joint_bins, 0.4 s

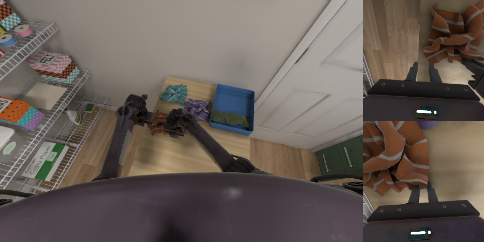R joints 17 -5 -32 60 -24 -74 71, 459 25 775, 2 5 -100, -27 -96 -5, 19. L joints 11 0 -3 78 -19 -89 6, 504 180 833, 0 0 -100, -28 -96 0, 29. Torso joints 860. Base. Camera 121 -2 1553, 49 -2 -87, -4 -100 0

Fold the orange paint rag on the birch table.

129 128 128 127 128 128 128 31 128 128 128 128 128 128 128 66 128 128 128 128
